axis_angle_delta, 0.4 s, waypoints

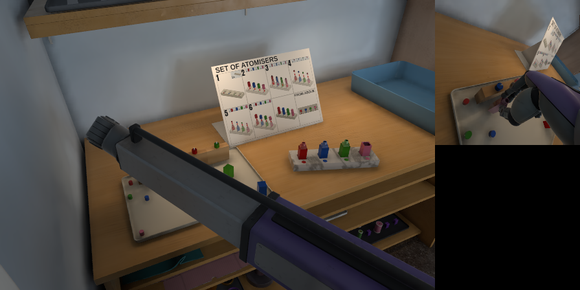R 876 35 879, -1 0 -100, 27 -96 0, 13, tips 15 34 122, 24 62 123, 7 62 123, -8 28 68, -16 30 59. Base. Camera 170 331 1466, 63 -52 -57, -66 -75 -5

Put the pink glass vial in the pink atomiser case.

position: -0.8 -1.3 8.3; rotation: -0.04 -0.04 1.00 0.8; gripper: 0.0; thumb: 0.1 1.0 -0.3; index: -0.1 -0.5 -0.1; middle: 0.0 -0.7 -0.2; ring: 0.0 -0.1 -0.3; little: 0.0 0.1 -0.1
base: 0.0 0.0 0.0
